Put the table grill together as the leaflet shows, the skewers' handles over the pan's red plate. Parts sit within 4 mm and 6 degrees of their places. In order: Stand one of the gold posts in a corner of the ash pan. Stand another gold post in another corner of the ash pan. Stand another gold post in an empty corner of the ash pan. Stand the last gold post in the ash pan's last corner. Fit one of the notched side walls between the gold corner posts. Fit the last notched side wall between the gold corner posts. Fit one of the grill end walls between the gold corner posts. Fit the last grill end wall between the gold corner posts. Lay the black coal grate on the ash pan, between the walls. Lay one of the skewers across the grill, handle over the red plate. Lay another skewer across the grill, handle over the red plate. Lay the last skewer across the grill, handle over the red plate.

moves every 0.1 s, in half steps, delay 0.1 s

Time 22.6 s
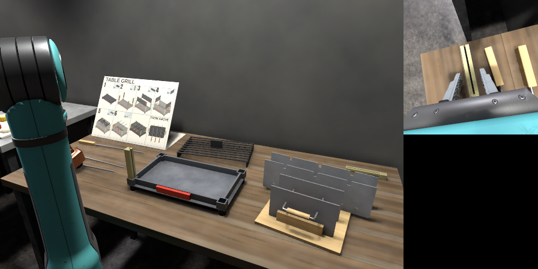C523 R343634489457588519542500591042

hold
R502498498500500500460
R500498498500500500460
R500498498500500500460
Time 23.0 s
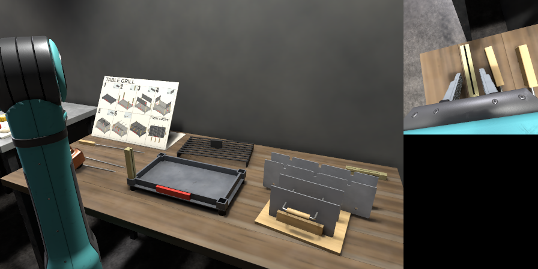C523 R343634489457588519542500591029

hold
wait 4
R500488498
R502478496
R510458490502498500500
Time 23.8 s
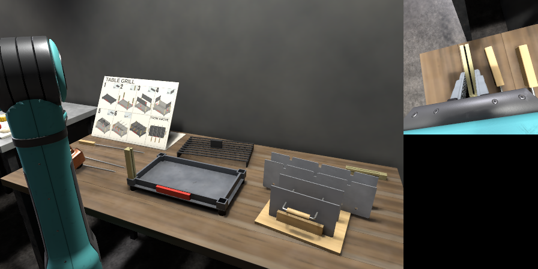C523 R343634489458589519542501591020

R522446481502496500500
R549450463500488500500
R575466446500480500500
R592486434500474500500
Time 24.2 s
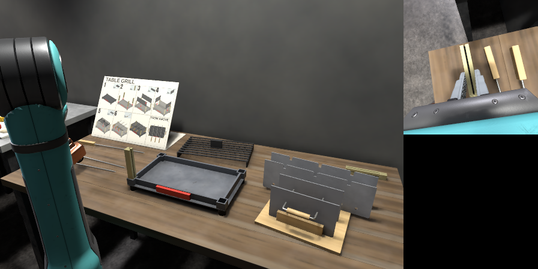C523 R347626485457588518539500592020

R594500432500472500500
R583520440500476498500
R563536454498484498500
R535544473498492498500
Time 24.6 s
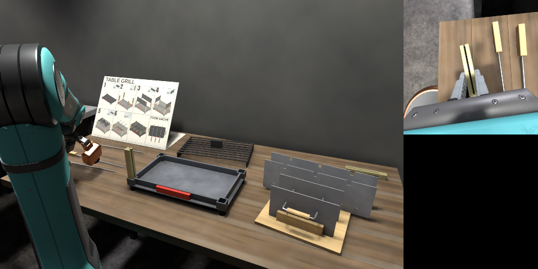C523 R363625474454588511523500597020

R514540488
R504528496
R500516498500500500515
hold
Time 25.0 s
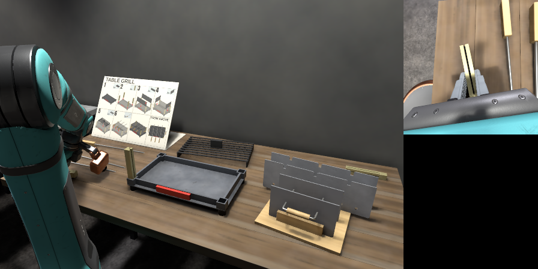C523 R368633470454589508519501598020

R500500498
hold
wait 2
R496498498500500494500
R494498500498500484500
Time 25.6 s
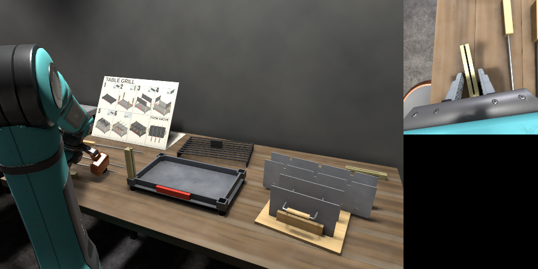C523 R368634470454589508519501598035

R490500500495500474500
R490500500493500464500
R490498500493500460500
R492498500493500458500
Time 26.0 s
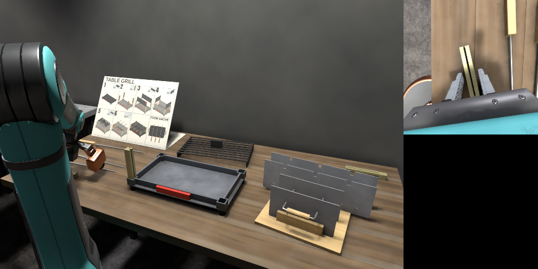C523 R367634471468595506519501598035

R494498500493500456500
R496498500491500456500
R496498498491498456500
R496498498491498458500
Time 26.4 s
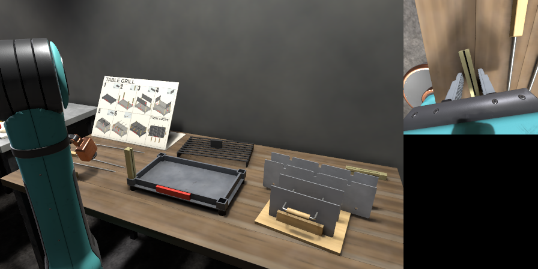C523 R365634471496600501519500598035

R496498498493500458500
R496496498493500456500
R496496498493500456500
R494496498491500456500
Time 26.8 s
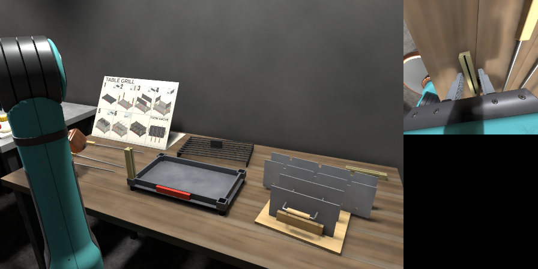C523 R365634471524597496519500598035

R494496500491500458500
R492496500491500456500
R492496500491500458500
R490496500493500460500
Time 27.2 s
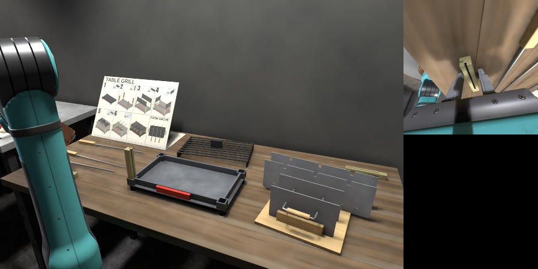C523 R363634471550586490519500598035

R490496500495500468500
R492496498495500476500
R494498498498500486500
R498498498
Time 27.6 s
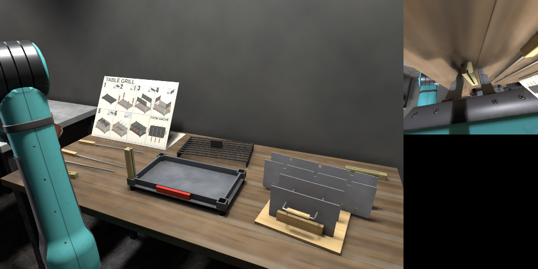C523 R361633472568573487519500598035

hold
R502496496500500500466
hold
R500498498
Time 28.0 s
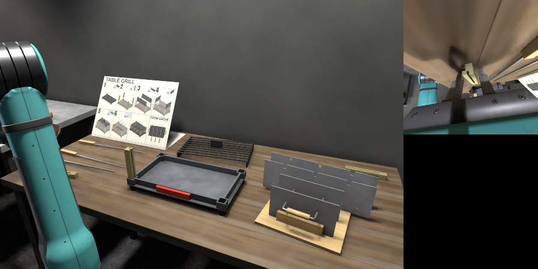C523 R361633472570571487519500598024

hold
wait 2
R500486498
R504472498500500502500
R520452501502502506500
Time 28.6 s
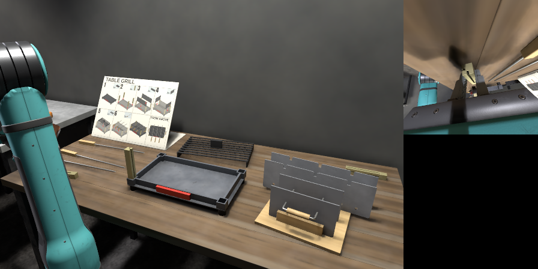C523 R361633472570571487519500598020

R540442507504502514500
R566442514507502524500
R586452518511504532500
R595462520513504536500
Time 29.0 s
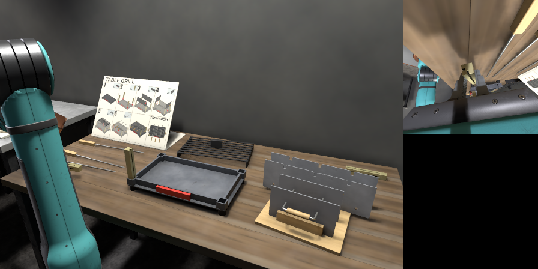C523 R366625473565575487520500598020

R593468520513504538500
R587474520513504538500
R581476520515506538500
R575478520515506538500
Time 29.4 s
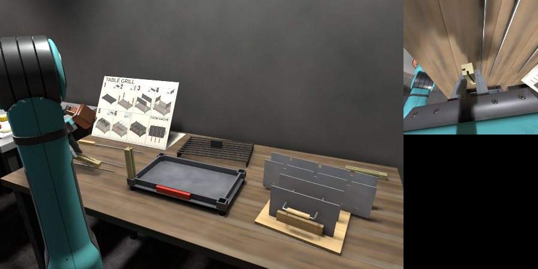C523 R383618477545589491523498597020

R572476518515506538500
R572478518513504538500
R570476516513504538500
R568476518513506540500
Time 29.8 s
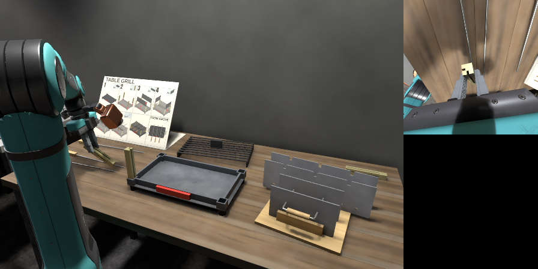C523 R399614481517599499528496596020

R568476518515506540500
R570474518515506538500
R570474516513506538500
R570474518513506538500
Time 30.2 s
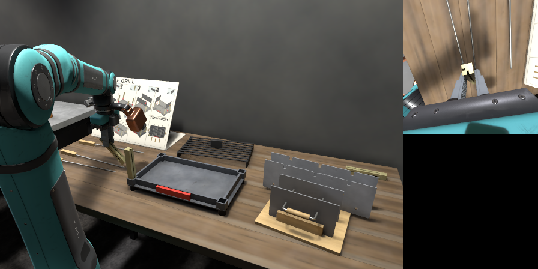C523 R413610485490599508532495595020

R572472518513506538500
R576470518513506538500
R581470520513506538500
R587468522513504538500
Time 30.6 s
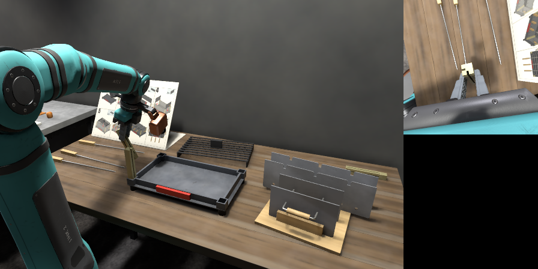C523 R426605489466593517537497593020

R593466524513504538500
R597466524511504538500
R597468522511504534500
R580480518509504524500
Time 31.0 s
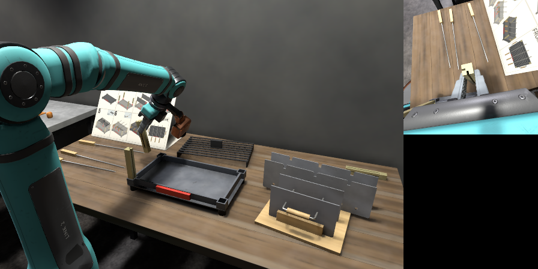C523 R444600493445579525540499592020

R556492511504502514500
R528498505502502506500
hold
hold
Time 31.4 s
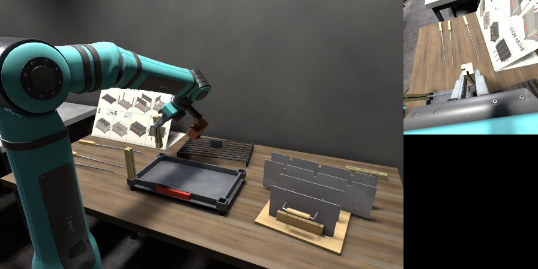C523 R456598496436571529542500591020

hold
R500498498
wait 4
R502498492
R504500484
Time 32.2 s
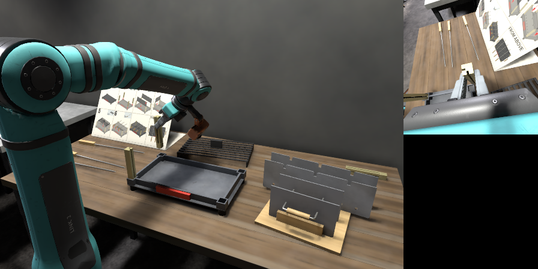C523 R456598496436571530542500591020

R509502472
R511504464
R509510468
R505516478
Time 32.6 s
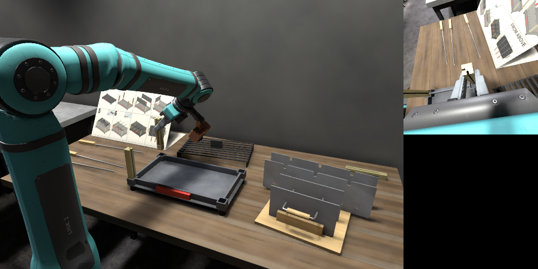C523 R458598492436571530542500591020

R504516490
R502510496
R500506498
R498506498
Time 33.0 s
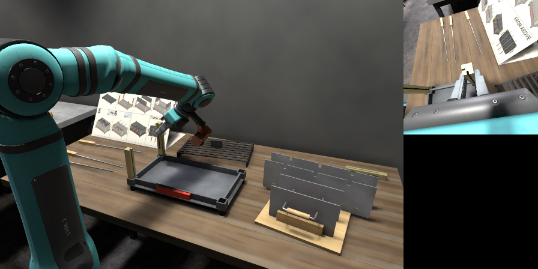C523 R459601489436571530542500591020

R498506498
hold
hold
hold
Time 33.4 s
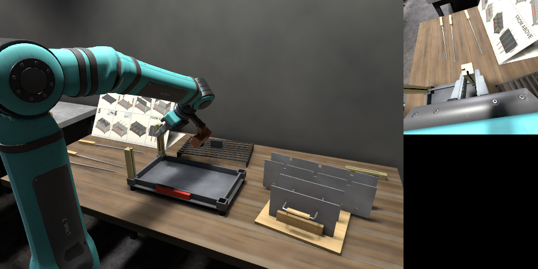C523 R458603490436571530542500591020

R500504498
R500508498
R500516498
R500518498
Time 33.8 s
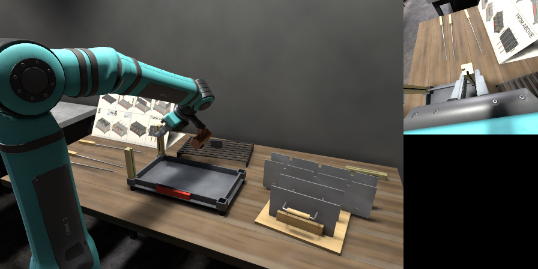C523 R458604490436571530542500591020

R500516498
R500510498500500500526
R500504498
hold
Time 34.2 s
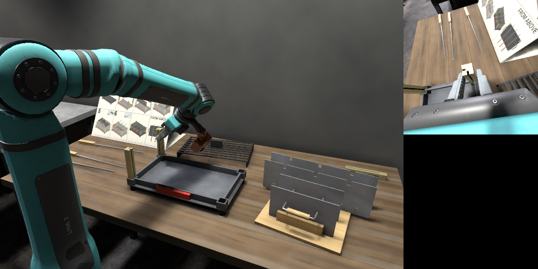C523 R458607489436571530542500591038

hold
hold
hold
hold
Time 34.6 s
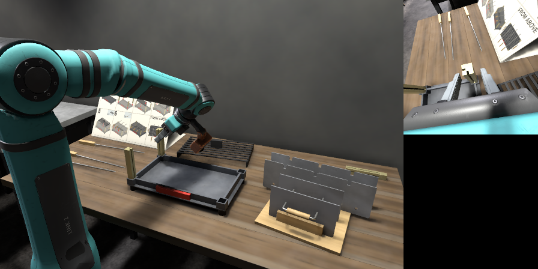C523 R458607489436571529542500591046

hold
R498498500
hold
hold
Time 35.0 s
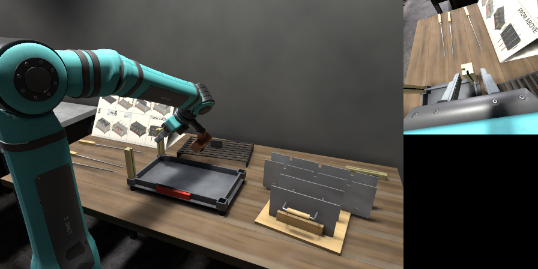C523 R458607490436571529542500591046

hold
R506486494
R514474492
R536460487498500496500
R558456485496500494500
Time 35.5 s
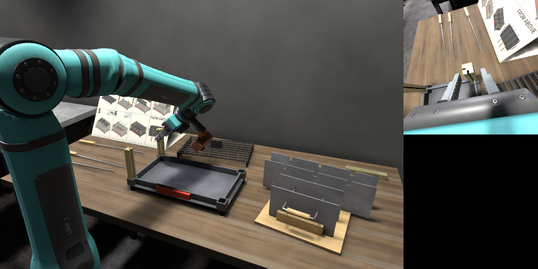C523 R459606489436571529542500591046

R588468484494500488500
R610484483492500484497
R624500485489500478500
R628510485487500474500
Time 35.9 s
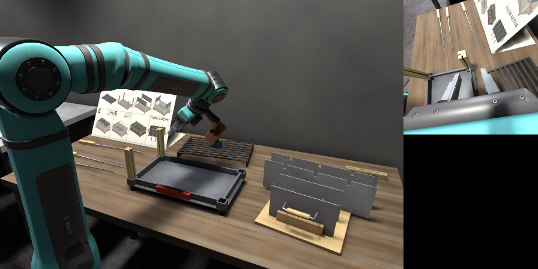C523 R474600486441576527542500591044

R628516485487500472500
R628518485487500470500
R628518487485500468500
R628518487483500464500
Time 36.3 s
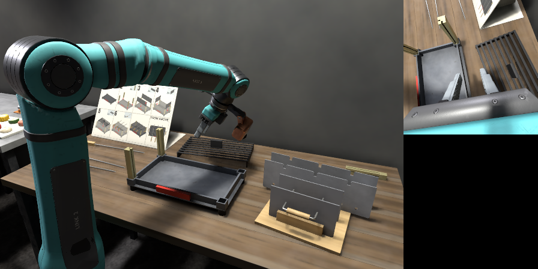C523 R495602484453585521542501591043

R630520487483500464500
R630518485483502462500
R632518485483502462500
R632516485481500460500
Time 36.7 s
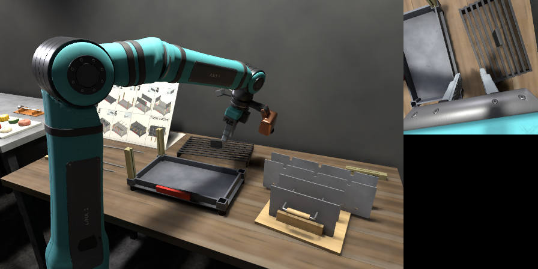C523 R523606481475596511543501590043

R632516485481500460500
R630516485481500460500
R632514485483500460500
R632514487481500458500
